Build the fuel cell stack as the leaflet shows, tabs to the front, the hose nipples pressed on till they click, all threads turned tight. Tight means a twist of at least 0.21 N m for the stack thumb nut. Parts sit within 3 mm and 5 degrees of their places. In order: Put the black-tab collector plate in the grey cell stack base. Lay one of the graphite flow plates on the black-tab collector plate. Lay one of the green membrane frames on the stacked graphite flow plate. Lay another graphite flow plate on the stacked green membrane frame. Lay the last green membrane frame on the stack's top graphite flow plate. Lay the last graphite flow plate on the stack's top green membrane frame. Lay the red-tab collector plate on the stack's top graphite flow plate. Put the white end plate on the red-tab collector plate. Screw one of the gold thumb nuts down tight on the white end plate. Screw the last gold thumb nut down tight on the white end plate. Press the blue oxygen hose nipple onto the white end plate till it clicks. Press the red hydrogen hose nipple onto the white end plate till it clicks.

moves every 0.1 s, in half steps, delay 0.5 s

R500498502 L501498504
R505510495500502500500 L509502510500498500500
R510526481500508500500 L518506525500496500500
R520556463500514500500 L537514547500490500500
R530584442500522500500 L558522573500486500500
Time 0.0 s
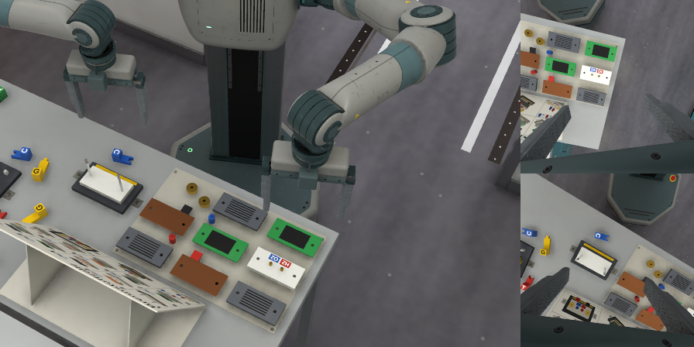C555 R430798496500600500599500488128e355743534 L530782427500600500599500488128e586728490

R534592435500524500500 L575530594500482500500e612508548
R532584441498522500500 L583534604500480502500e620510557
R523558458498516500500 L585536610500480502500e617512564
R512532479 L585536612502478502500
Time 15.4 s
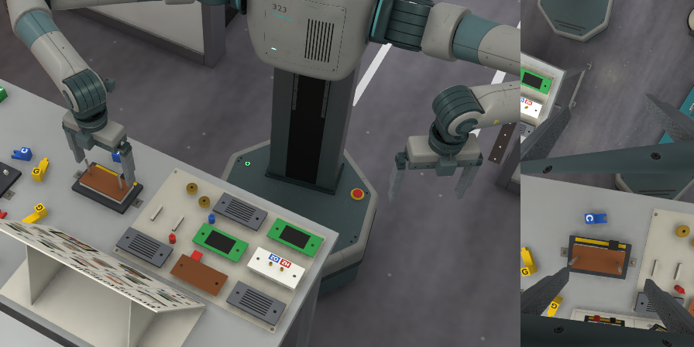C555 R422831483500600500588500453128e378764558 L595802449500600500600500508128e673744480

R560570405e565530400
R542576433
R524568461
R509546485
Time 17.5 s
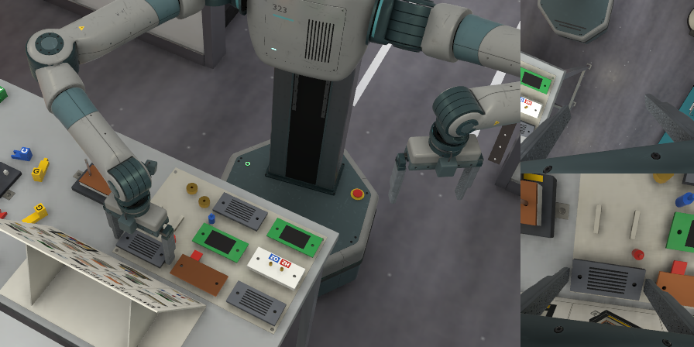C555 R444855448500600500588500453128e398774518 L595802449500600500600500508128e673744481

R499500503500500500495
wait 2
R499482503
R499460503
R501424502
R500394504
R492378517
R481380535e480438533
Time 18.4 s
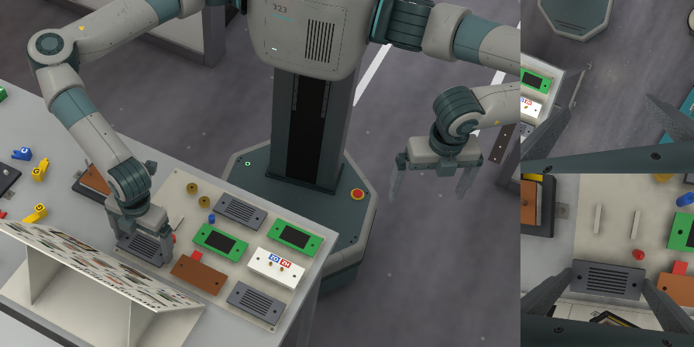C555 R444856448500600500589500453119e398774518 L595802449500600500600500508128e673744480

R462410566e464454556
R445444591e448470583
R431476610
R426492617
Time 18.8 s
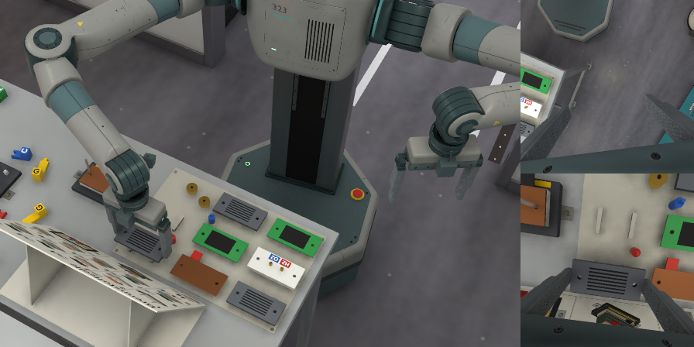C555 R444847448500600500588500453119e398770519 L595802449500600500600500508128e673744481

R425498620
R427500619
R428502618502500499500
R432504612
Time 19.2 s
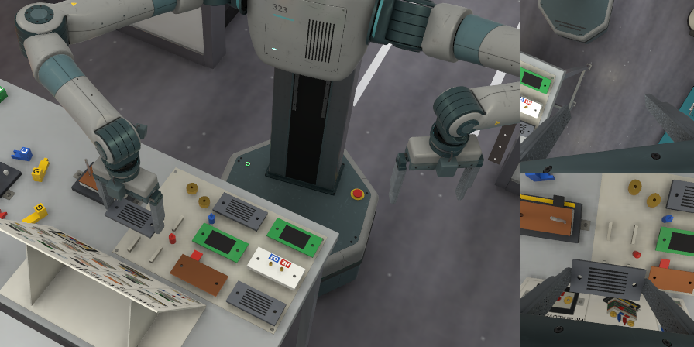C555 R440831455499600499589500453119e393762527 L595802449500600500600500508128e673744481

R446512590
R463520563
R480520533
hold
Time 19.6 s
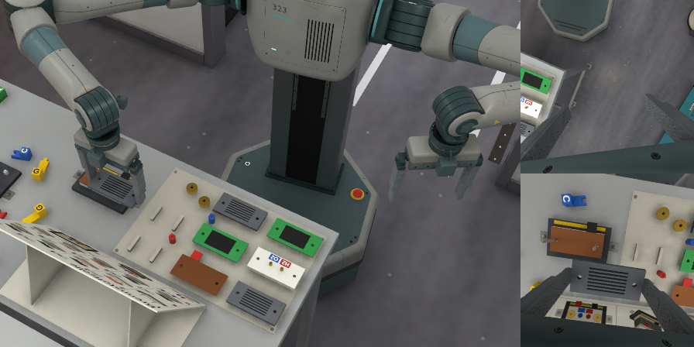C555 R428831474500600499589500454119e383763546 L595802449500600500600500508128e673744481

hold
hold
hold
hold
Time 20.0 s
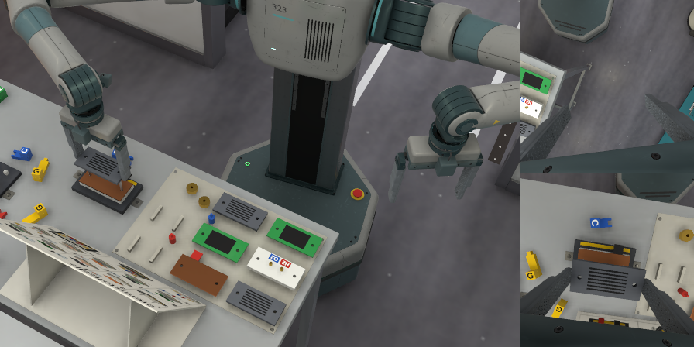C555 R419832489500600499588499453119e377765564 L595802449500600500600500508128e673744480

R503502501
R503506501
R503512503e502496495
R502512504e502498495
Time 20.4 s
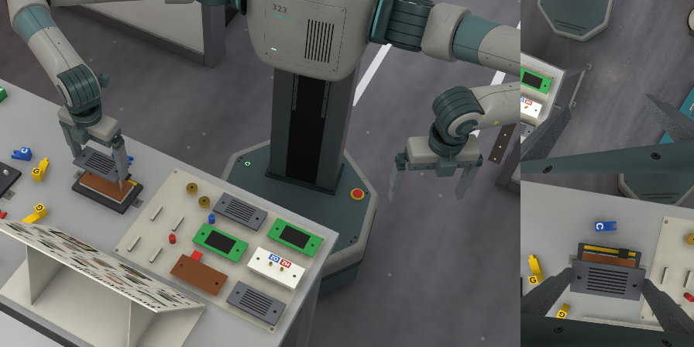C555 R417834491500600500589500453119e377766565 L595802449500600500600500508128e673744480

R501512502
R501512502
R501514502
R501514502
R501514502
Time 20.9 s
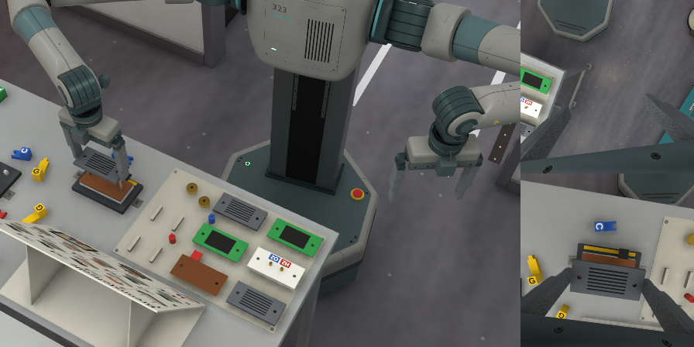C555 R418835491500600500588500453119e377767565 L595802449500600500600500508128e673744480

R501514502
R501514502
R501514502
R501514502
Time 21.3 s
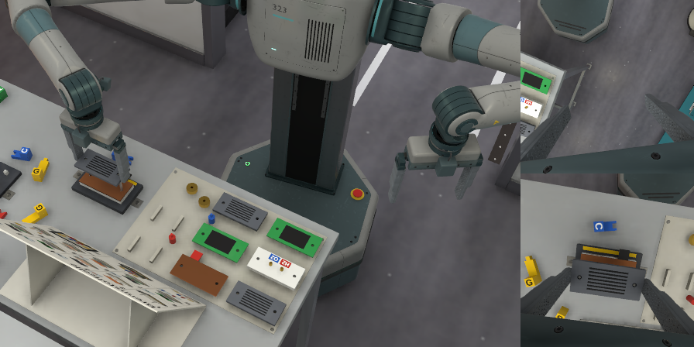C555 R418838491500600500588500453119e377767565 L595802449500600500600500508128e673744480

R501514502
R501514502
R501514502
R501514502
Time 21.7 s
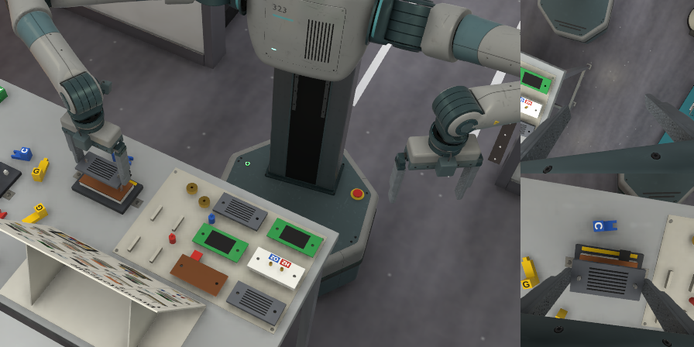C555 R418840491500600500588500453119e377768565 L595802449500600500600500508128e673744480

R501512502
R501512502
R501514502
R501514502
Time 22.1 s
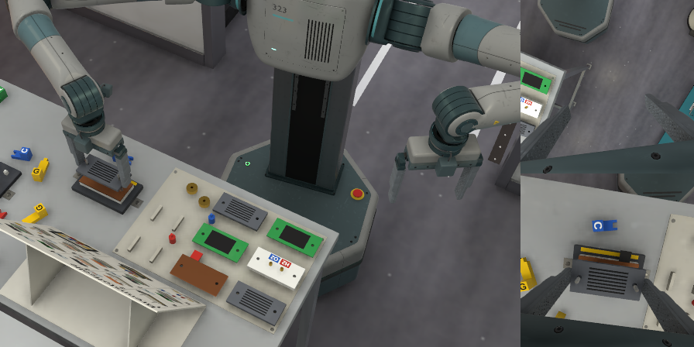C555 R418843491500600500588500453119e377769565 L595802449500600500600500508128e673744480

R501514502
R499512503
R499514503
R501514502
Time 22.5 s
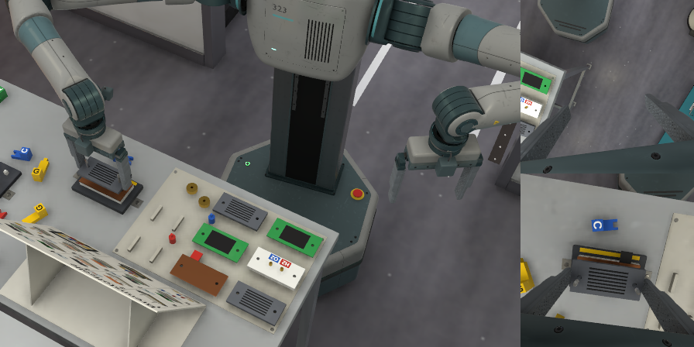C555 R418845490500600500588500453119e377770565 L595802449500600500600500508128e673744480

R501514502
R501512502
R501510502
hold
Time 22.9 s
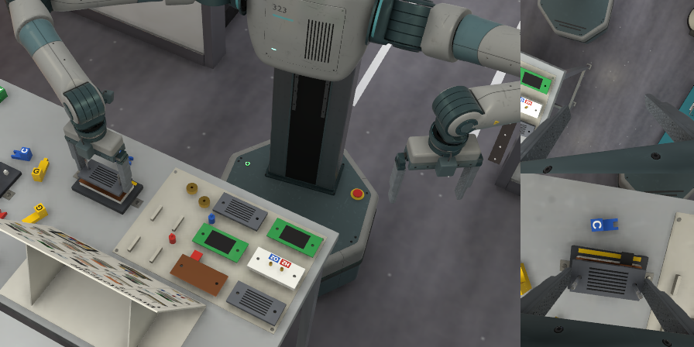C555 R418848491500600500588500453119e377771565 L595802449500600500600500508128e673744480

R501502502500500500510
hold
hold
hold
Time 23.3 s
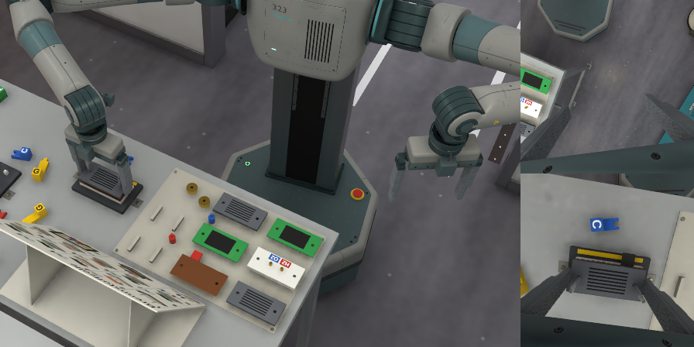C555 R418850491500600500588500453119e377772564 L595802449500600500600500508128e673744480

hold
hold
R501478502
R501454502
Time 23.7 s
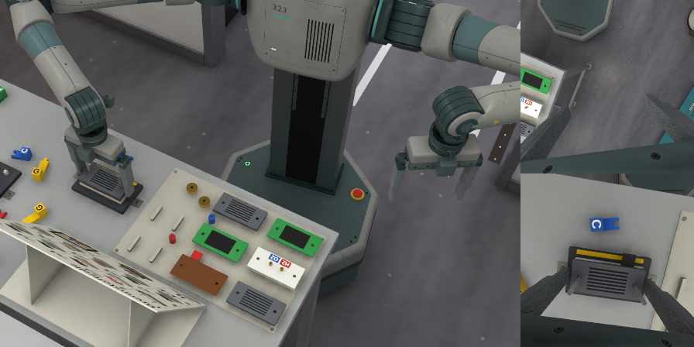C555 R418851491500600500588500453128e377772564 L595802449500600500600500508128e673744480

R501414502e501464502
R506388499e503454497
R533392485e511450466
R568418465
R599454446
R620480435
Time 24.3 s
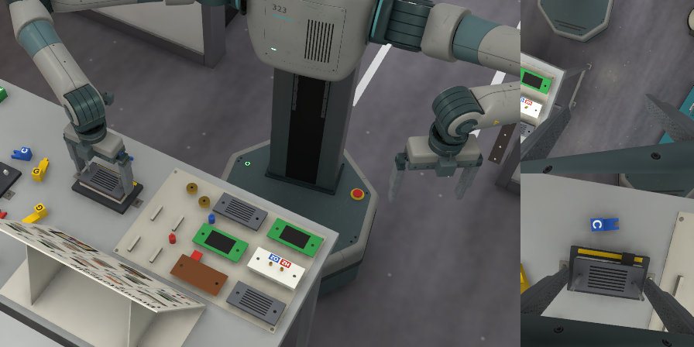C555 R418848490500600500588500453128e377772564 L595802449500600500600500508128e673744480

R629498431
R632506432e558490366
R631510432e564492370
R631516432e575496369
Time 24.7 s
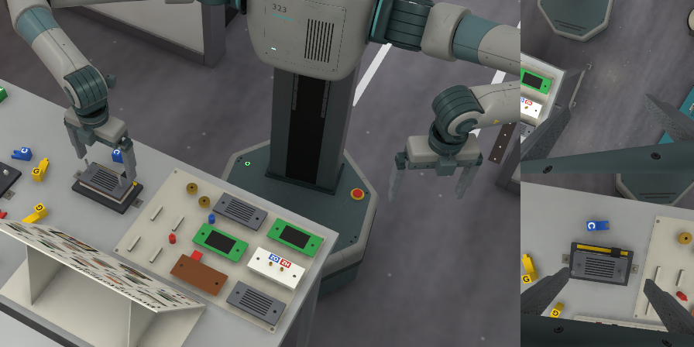C555 R425832486500600500588500453128e379763557 L595802449500600500600500508128e673744480

R631522430e581504373
R631526430
R631526430
R630526432
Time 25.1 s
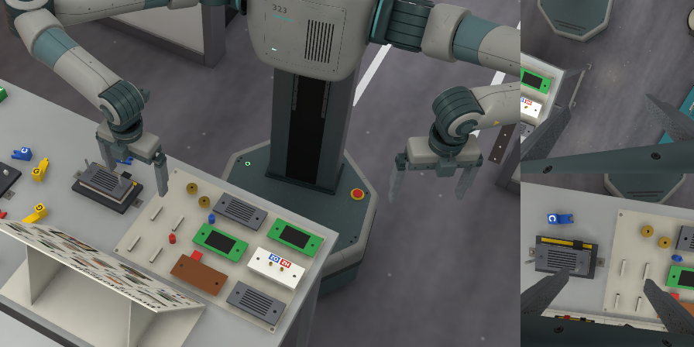C555 R446832475500600501588501453128e387761536 L595802449500600500600500508128e673744480

R624534435
R615544439
R585554455e572530437
R552556474
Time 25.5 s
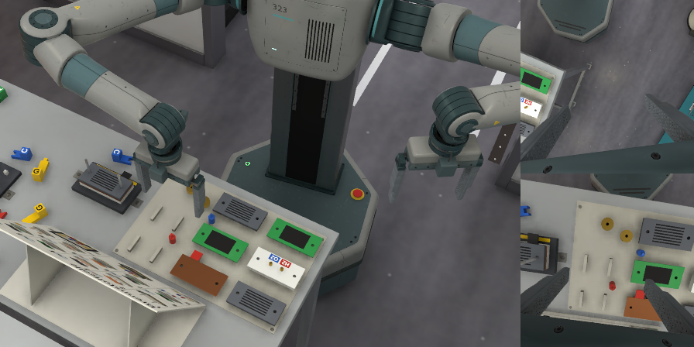C555 R466836463500600501588501453128e401762517 L595802449500600500600500508128e673744480

R520542491
hold
hold
hold
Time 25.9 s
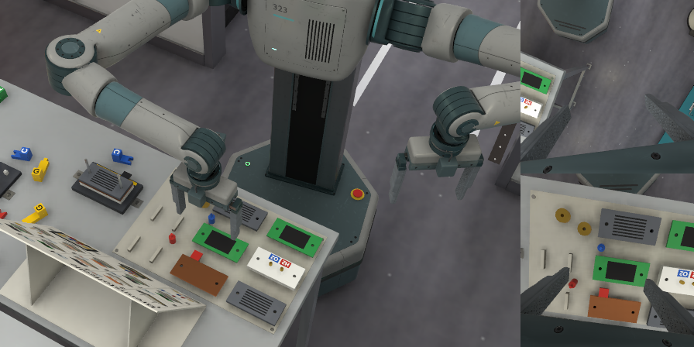C555 R483841454500600501588501453128e412765504 L595802449500600500600500508128e673744480

hold
R500514500
R498530501
R498544501
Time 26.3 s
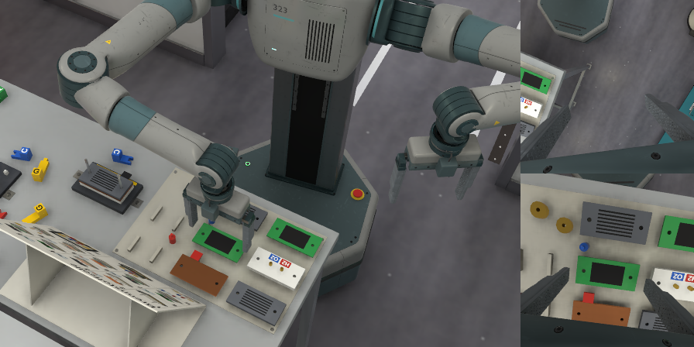C555 R488848452500600500588500453128e418769499 L595802449500600500600500508128e673744480

R499546503
R499534503
hold
hold
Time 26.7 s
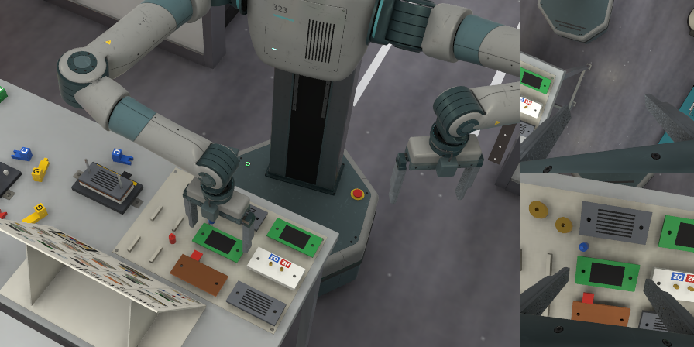C555 R488849452500600500588500453128e418769499 L595802449500600500600500508128e673744481

R499500503498500501487
hold
hold
hold
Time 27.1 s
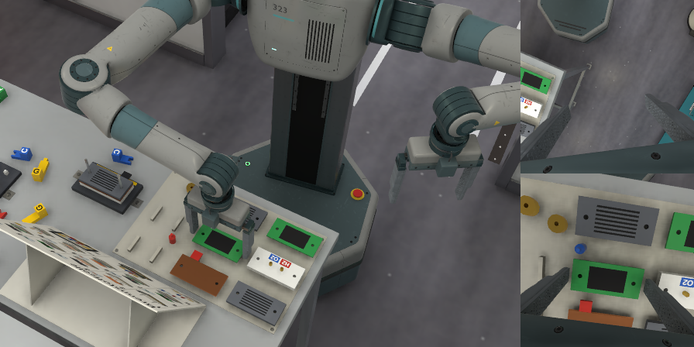C555 R488856452500600500588500453128e419773499 L595802449500600500600500508128e673744480

R499500503500500500495
hold
hold
R499478503
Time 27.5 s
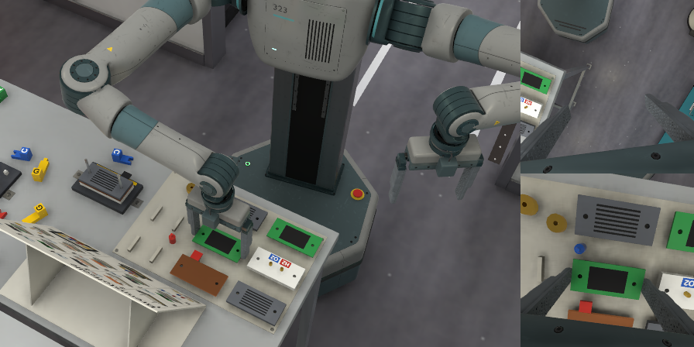C555 R488856452500600500588500453119e419774499 L595802449500600500600500508128e673744480

R495456504
R480424514
R455408527
R424416545
R396432560
R380450570e405470596
R373456573
R371460574
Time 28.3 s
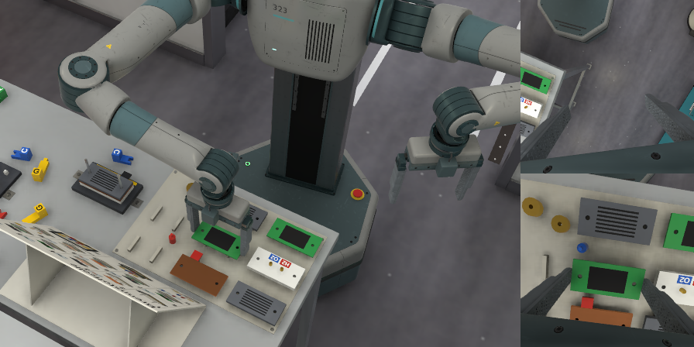C555 R487851452499600500588500453119e418771500 L595802449500600500600500508128e673744480

R371462574
R371468574
R369474575e427496625
R367484575e436502626
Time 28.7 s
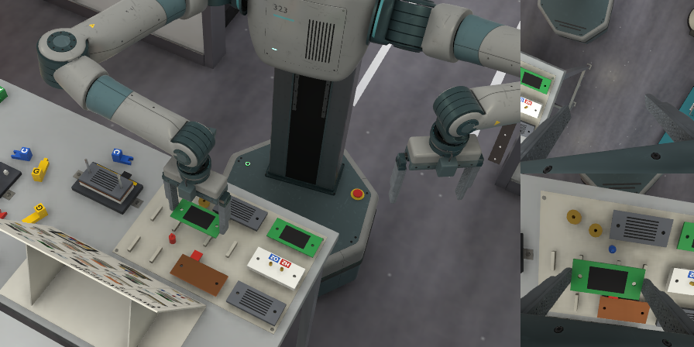C555 R473839460500600499589500453119e405764511 L595802449500600500600500508128e673744480

R367490575e442504629
R368496577
R373500573
R397510560
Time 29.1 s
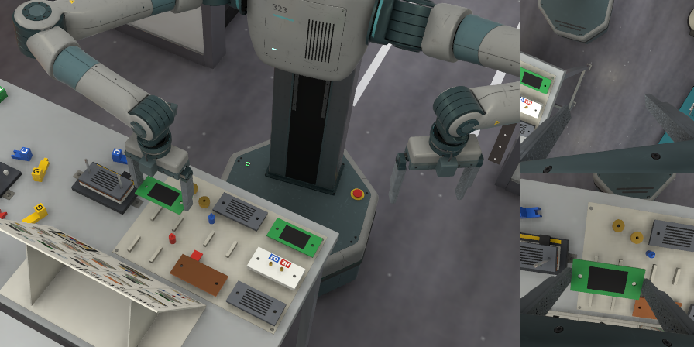C555 R453833471500600499588500453119e391762530 L595802449500600500600500508128e673744481

R429520541
R462518522
R483512510
hold
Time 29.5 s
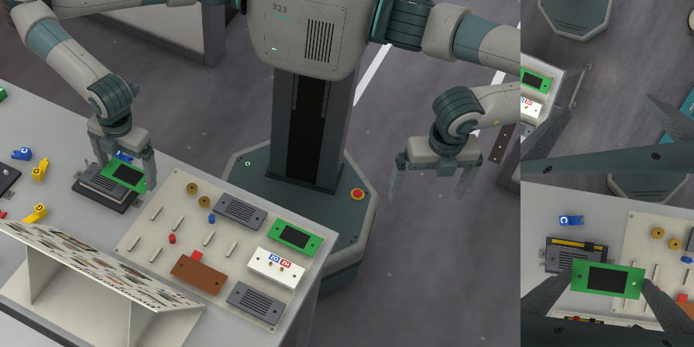C555 R430831484500600499589500454119e379763556 L595802449500600500600500508128e673744480

hold
hold
hold
R503502501
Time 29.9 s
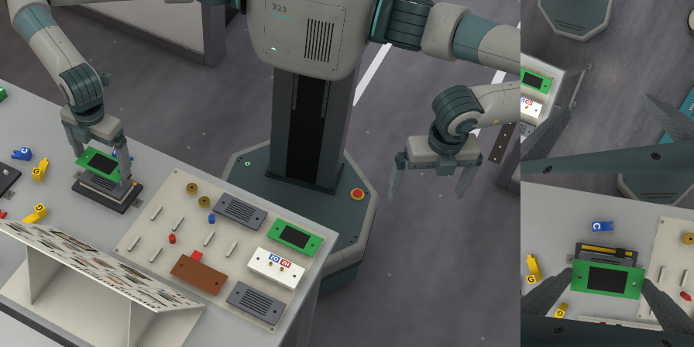C555 R418834490500600500588500453119e377765565 L594802449500600500600500508128e673744480

R503506501
R503512501
R501514502
R501514502
R501512502
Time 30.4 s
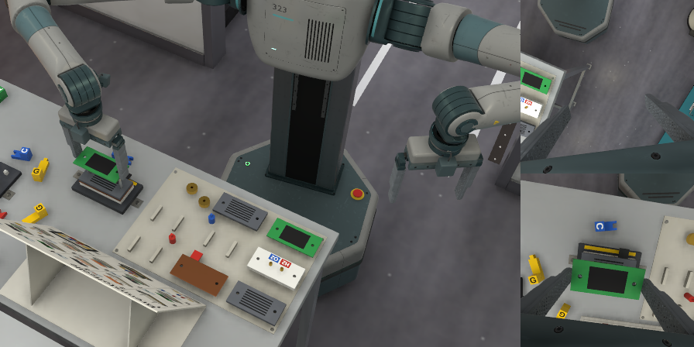C555 R417834491500600500588500453119e377766565 L595802449500600500600500508128e673744480

R501512502
R501512502
R501514502
R501514502
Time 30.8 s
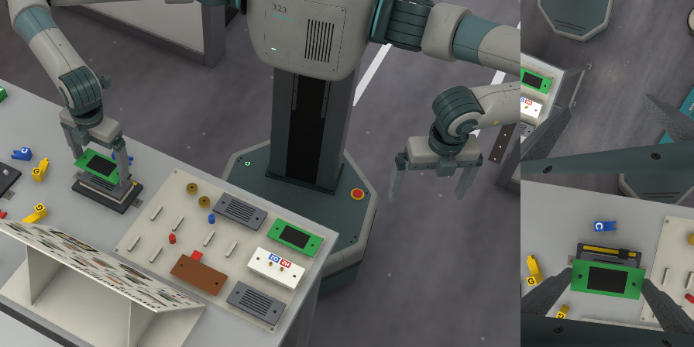C555 R418836490500600500588500453119e377767565 L595802449500600500600500508128e673744480

R501514502
R501514502
R501512502
R501512502
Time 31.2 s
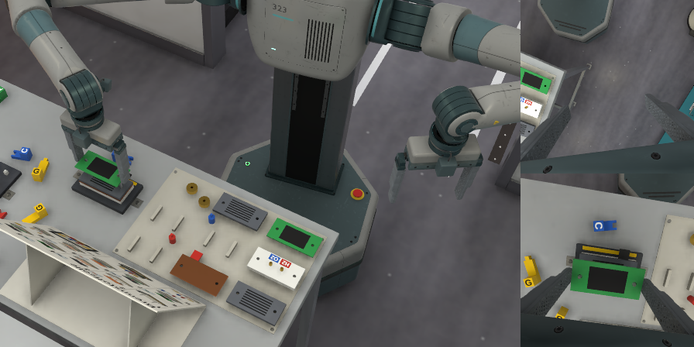C555 R418838490500600500588500453119e377767565 L595802449500600500600500508128e673744480

R499512503
R499514503
R499514503
R501514502
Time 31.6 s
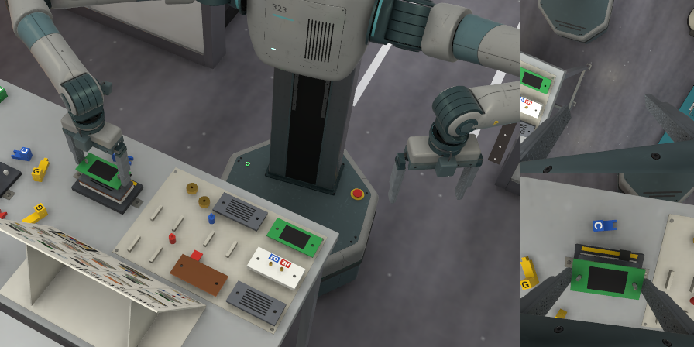C555 R418841490500600500588500453119e377768565 L595802449500600500600500508128e673744480

R501514502
R503512501
R501512502e503498492
R501512502
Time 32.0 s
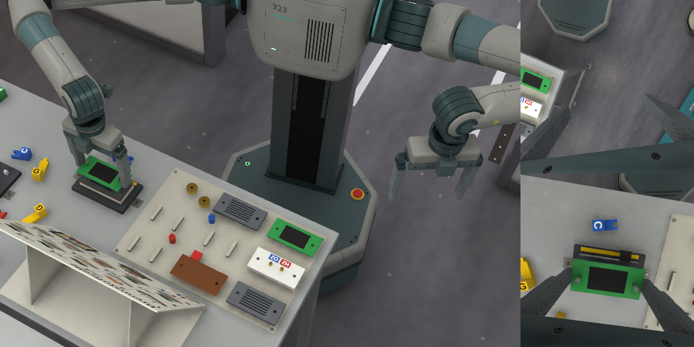C555 R418843490500600500588500453119e377769565 L595802449500600500600500508128e673744480

R501514502
R501512502
R501512502
R501510502
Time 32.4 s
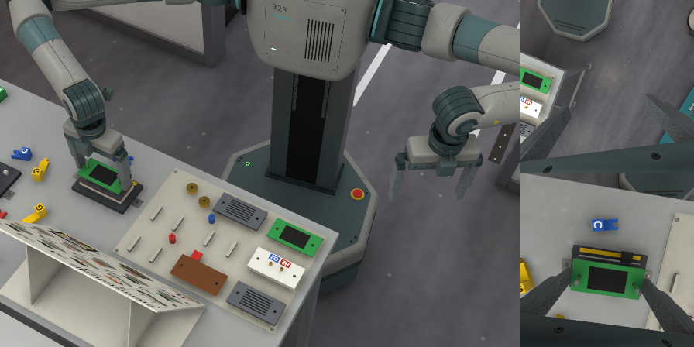C555 R418846490500600500588500453119e377770565 L595802449500600500600500508128e673744480

R501508502
R501504502500500500510
hold
hold
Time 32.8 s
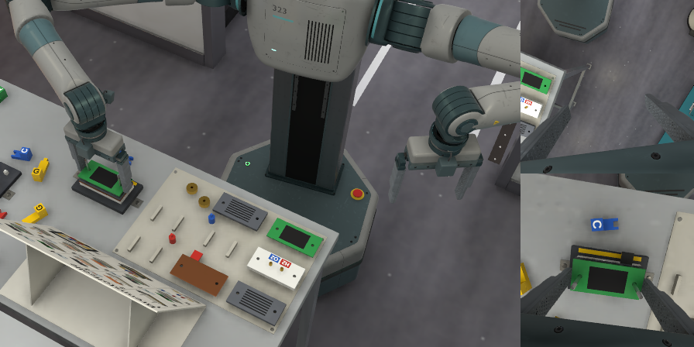C555 R418848490500600500588500453119e377770564 L595802449500600500600500508128e673744480

hold
hold
hold
R501476502
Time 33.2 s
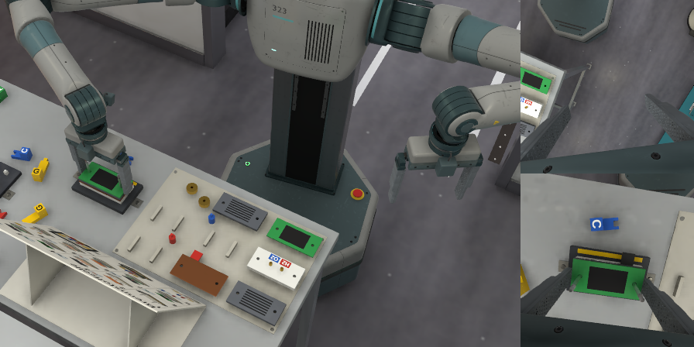C555 R418850490500600500588500453128e377771564 L595802449500600500600500508128e673744480

R501452502
R503412501
R511390500
R547400492
R587430485e518462437
R624466477e528468406
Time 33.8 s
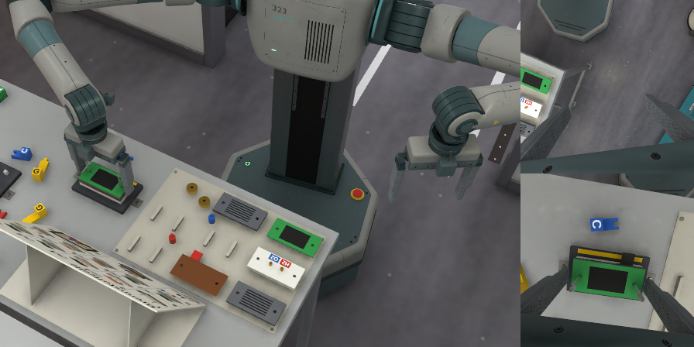C555 R418849490500600500588500453128e377771564 L595802449500600500600500508128e673744480

R641488471e538472386
R647502471
R649508470
R650514472
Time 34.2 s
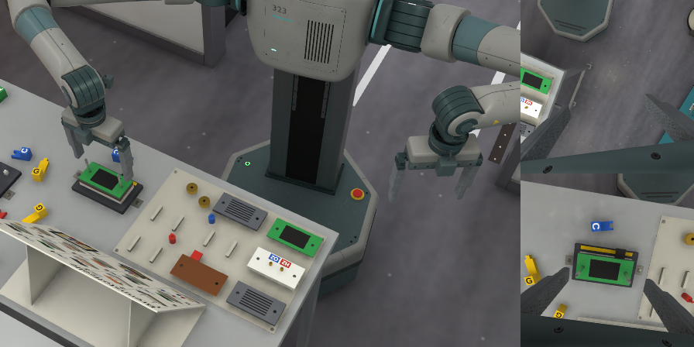C555 R421833490500600499588500453128e377766564 L595802449500600500600500508128e673744480

R648518473e571496371
R647522471e582500371
R647524471e590502374
R647524471e598508377
